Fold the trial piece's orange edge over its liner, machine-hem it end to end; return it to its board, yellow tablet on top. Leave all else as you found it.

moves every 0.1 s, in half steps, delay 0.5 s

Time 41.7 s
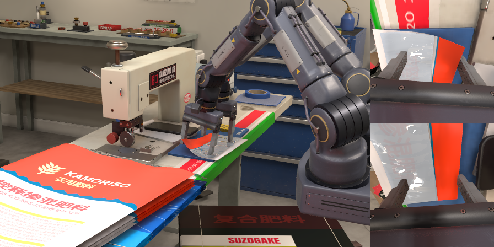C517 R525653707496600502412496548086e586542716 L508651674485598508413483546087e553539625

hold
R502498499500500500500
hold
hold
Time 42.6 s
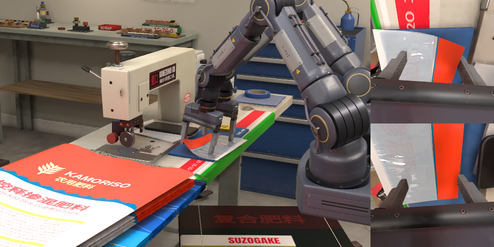C517 R526653707495600502412494547086e586542716 L508651674485598508413483546087e553539625

hold
hold
R502504499501500502506
R500504500 L501502497503500505500
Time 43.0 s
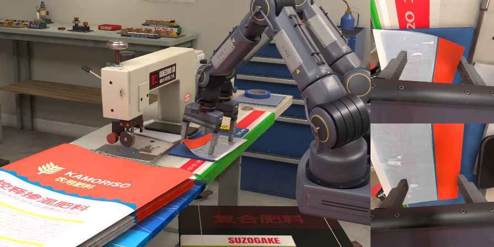C517 R526653707494600503412494547086e586542716 L508651674485598508413483546087e553539625

R498504501 L502500499504502509496
R496504502500500500500 L504498498505502511500
R496504502499500498500 L503498496504500509494
R496506502499500498500 L501498497505500511500
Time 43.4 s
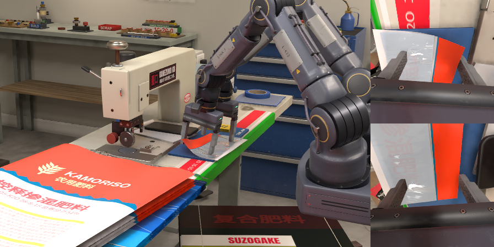C517 R525653707494600503412494547097e586542716 L508651674485598508413483546087e553539625

R498506501498500496500 L501498497508502512500
R498506501497500495500 L504498498508502512500
R499506498498500496500 L503498496504500509500
L503500496503500505500
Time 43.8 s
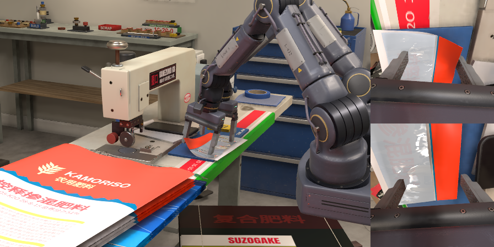C517 R525653708496600502412496547097e586543716 L508650673479597511414476546081e556537625

hold
hold
hold
hold
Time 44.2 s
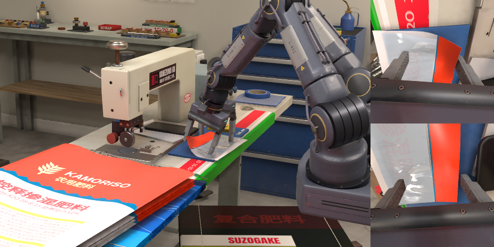C517 R525653708500600500412501547097e584545717 L509649673473595515417469545081e560535625

R500502500501500502496
hold
R499502498501500502493
R501502497
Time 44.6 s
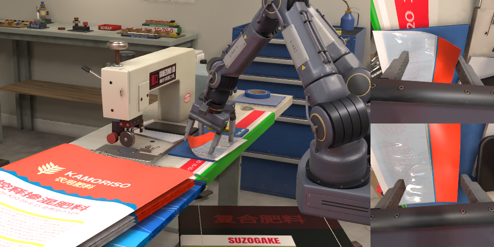C517 R525653708500600499412501547097e584545717 L509649673472595516417468545080e560535625

hold
R504502498
R504502498502502504497
R504500498506502508500
R503496496509500514496
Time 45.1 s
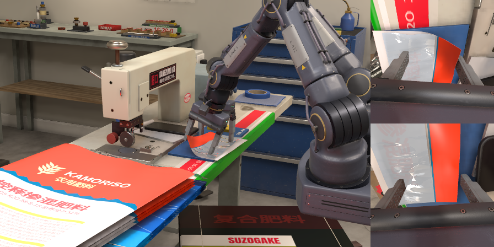C517 R525654708501600499412501547090e584545717 L509649673472595516417468545080e560535625

R503496496510500515500
R504494498509500518497
R505494497510500520500
R505494497512500521500
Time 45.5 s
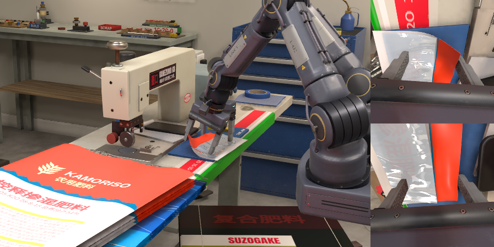C517 R525653708498600501412498548087e585543716 L509649673472595516417468545080e560535625

R505492496513500523500
R506492495513500523500
R506496495510500515500
R505500497503500507500
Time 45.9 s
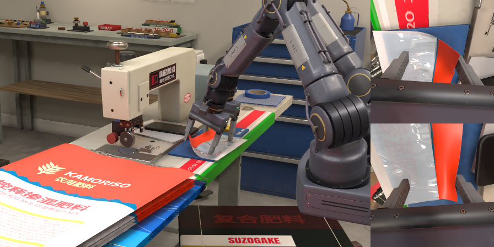C517 R526651707486599507413484547080e589538713 L509649673472595516417468545080e560535625

R504502498
hold
hold
hold
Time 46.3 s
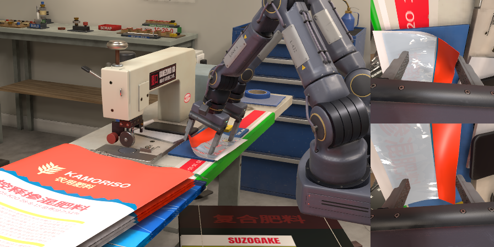C517 R526649707472595515417468545080e591533706 L509649673472595516417468545080e560535625

hold
R502504499500500500495 L501502497501500502495
hold
hold
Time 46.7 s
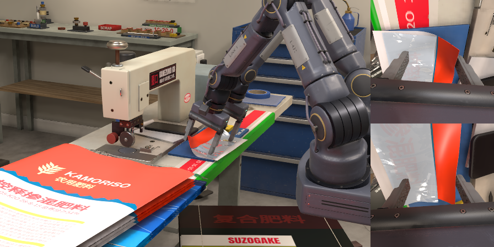C517 R527649707471595515417468545080e592533706 L509649673472595516417468545080e560535625

L499504498498500501500
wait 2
R502500499505500506494 L502500499503500507493
R505496497512500516500 L505496496510500517500
R507492497514500524494e492474419 L508492494513500523495
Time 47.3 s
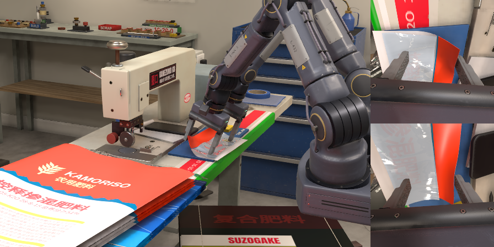C517 R527650706472595515417468545075e592533706 L509649673472595516417467545075e560535625

R507494497513500523500e489482421 L510494493512500521500
R511496495510500515500e493490448 L507494497509500518500
R513498496509500514500e500498491 L507496497508500516500
R511496495510500517495e504504527 L509496496509500518494
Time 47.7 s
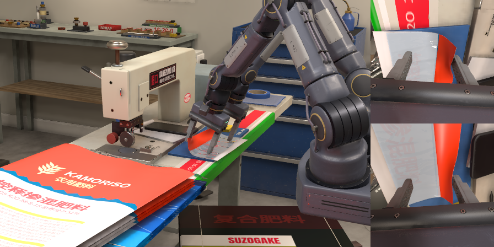C517 R527649707469593517418464545069e591531701 L509649673469593517418464545068e564534626

R509496496513500523500 L510496493513500523500
R508494494515500531493 L511494495517500530493
R509494491516500532500 L513494494517500532500
R507492492515500531494 L512494492516500528494
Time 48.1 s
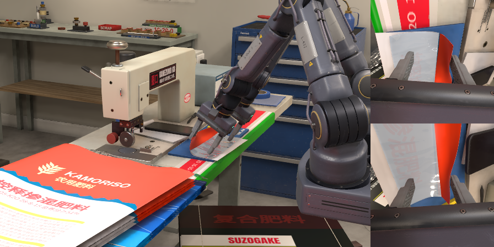C517 R529648706456586525424449541062e591528690 L511648672455586524424449541063e576534631

R507498492511500523500 L509498491512500521500e572556539
R505500493507500514495 L506502495506500513495e546542527
R505502496501500502500 L505504497501500502500
R502506499496500491500 L503506496496500491500
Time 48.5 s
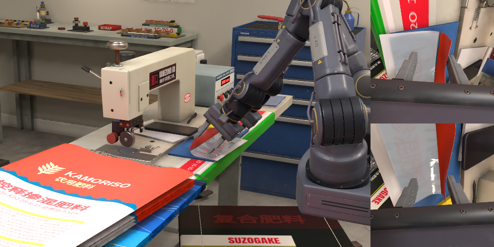C517 R531647705441574533435433535050e589532700 L513647671440573533436432535050e594542642

R500508500490500480500 L501510497489500481500
R500510500487502473500 L499512498485500474497
R501512502485502469500 L499512498483500468500
R501514502484500468497e516480464 L499510498483500468500
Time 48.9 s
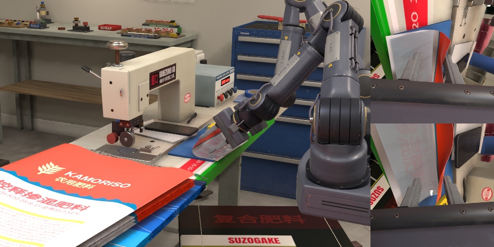C517 R533647703431563537445422530039e584535701 L514647670432563537445422530039e604550647

R503512501485500474500e503486456 L499510498486500476500
R504510498489500481500 L501508497490500483500
R509512500493500481500e488496461 L501508497491500486500
R506510499494500483500e485500460 L501508497491500486500
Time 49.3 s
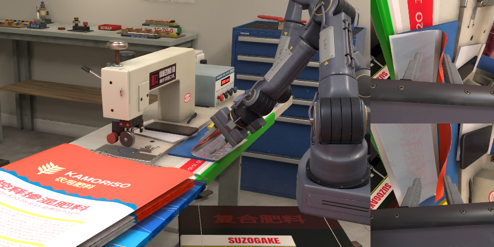C517 R532649704442575532434434536038e590531699 L514649670442575532434434536035e588539639

R499506498493500490500e485500465 L501506497494500487500
L501506497497500493500
R499504498
L503504496
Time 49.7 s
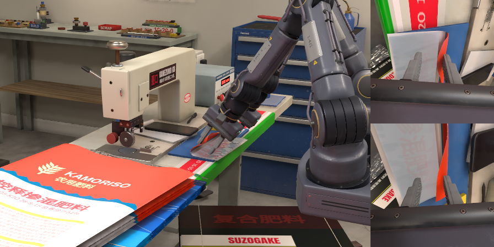C517 R532650704456586524424449541034e590528690 L514650671455586525425449541035e576534631

R499504498499500498503
R499504498500498500503
R499502498500498500503
hold
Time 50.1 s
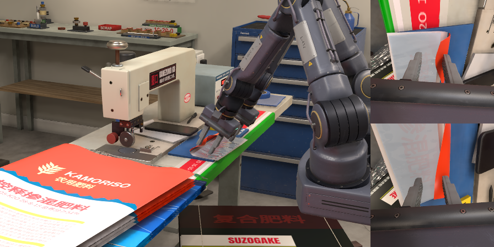C517 R532650704461590521421456543034e589528686 L514650671461589522421455543035e571534629

R501504497
hold
hold
R501504497500500500497 L503504496499500498497
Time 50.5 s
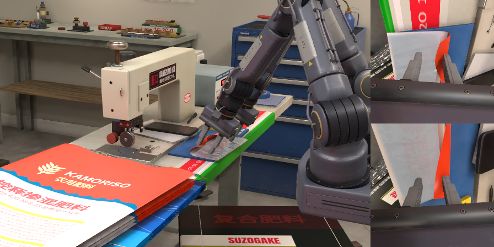C517 R532650704461590521421456542036e589528686 L514650671461589522422455543035e571534629

hold
R498506501498502496493 L501506497496500495492
R498508501494502487500 L503508496492500488500
R499512498489500481500 L499508498490500483500
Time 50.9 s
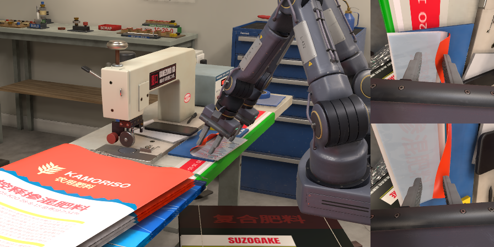C517 R532650704461590521421456542036e589528687 L514650671461589522421455543035e571534629

R501512497487500477500 L499508498487500477500
R503514496484500472500 L503510496484500472500
R505514496483498468500 L503510496483500470500e434524483
R501512497482500473500 L503510496483500470500
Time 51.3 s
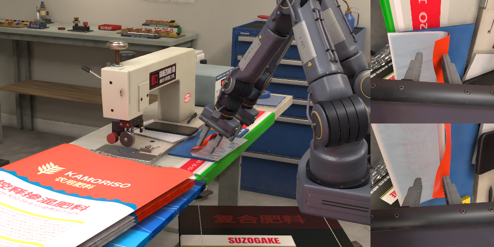C517 R532650704464591521420458543036e590529693 L514651670464591520420459544027e567534627

R501510497484500477500 L503508496488500475500
R501508497488500479500 L504508498490500478500
R501506497490500485500 L504506498490500483500
hold
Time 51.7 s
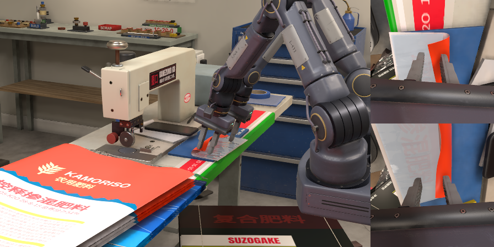C517 R532652704482598511414479547029e590535709 L514652670481598510414478547027e554537623

hold
hold
R501482497 L503482496
R501460497 L503460496
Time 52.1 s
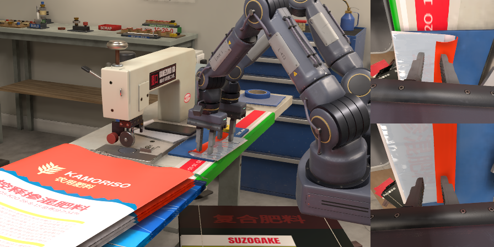C517 R532653704499600501412499548029e587540715 L514653670499600501412499548027e547542623

R501448497 L502448499
R496450500500500500529 L496450502500500500537
R477466511 L478466510
R461486521 L463486520501500502500
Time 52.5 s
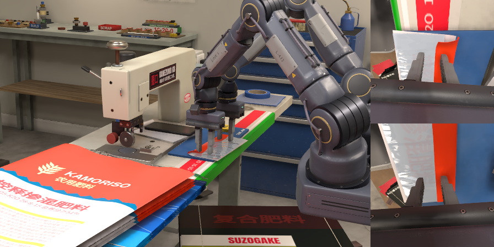C517 R532653704501600499412501548029e588540715 L514653670501600499412501548027e547541622

R459496522501500502500 L459496522
R467498518 L468498517501500502500
R482498509 L484500508
hold
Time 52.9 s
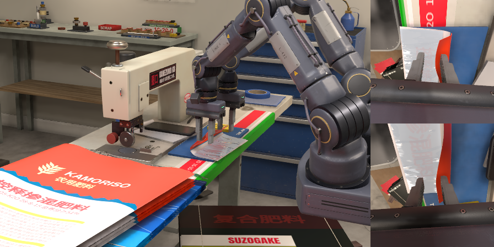C517 R531643704501600499412501548029e592537714 L513643671501600499412501548027e548538619

hold
hold
R501522497504498503504 L501522497502498504500
R503544496504496505500 L503544496503496505500
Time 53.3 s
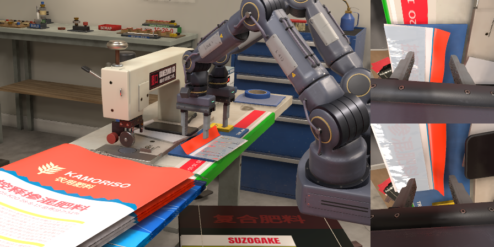C517 R523642709500600499412500548058e588540715 L505642675500600500412500548064e546542622

R505546496503494505500 L503546496503496505500
R505536496503496505500 L503536496504496505496
R503524496502498504495 L503524496
R501514497501500502491 L501516497500500500491
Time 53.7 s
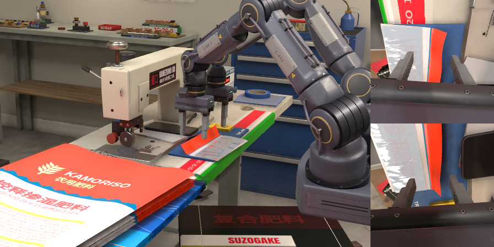C517 R522642709499600500412499548058e587541715 L505642675499600500412499548064e546542623

R500508500 L500508500
R498502501500500500488 L498502501500502500495
R496502502500502500500 L496502502
R495502503500502500495 L495502503501502502495
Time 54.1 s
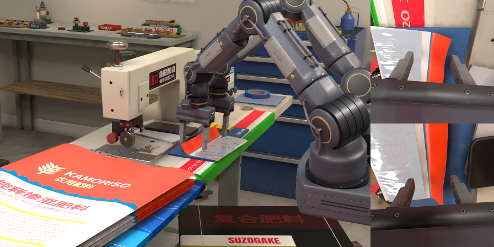C517 R523652708496600502411496545062e585543715 L505652675496600502411495545064e545544625

R495502503 L493502503
R497502504501502502496 L495502503501502502494
R497502504 L495502503
R496502502500502500487 L495502503501502502488
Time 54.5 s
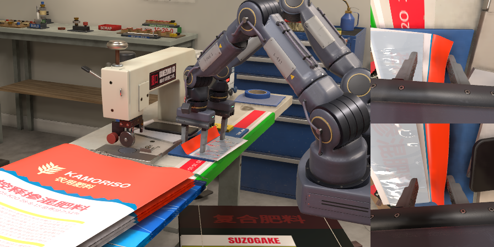C517 R523653708496600502411496545049e584543715 L505653675497600502411496546051e544545625

R495502503 L495502503
R497500504501502502492 L496502502501502502492
R503502501 L502502499
R509502496501500502492 L506502495500500500491
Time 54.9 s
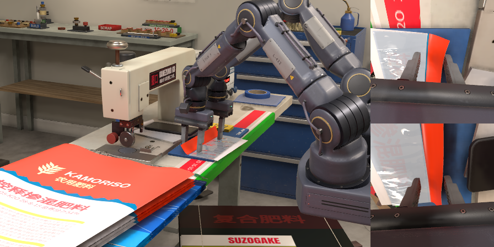C517 R522653709496600502412496546041e583544715 L504653676496600502412496547040e544546626

R513502494 L510502493
R513502494502500499495 L512504492500500500495
R514502493501500497500 L512504492
R513502494498500496492 L510504493
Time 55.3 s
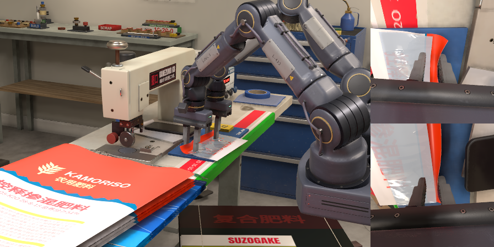C517 R521653710496600502412496548020e583544715 L503653676496600502412496548021e544546626

R512502497 L507502492498500496495
R510500497497500495500 L507500492496500495500
R508500498 L505500493496500495500
R506500499500500496500 L504500494
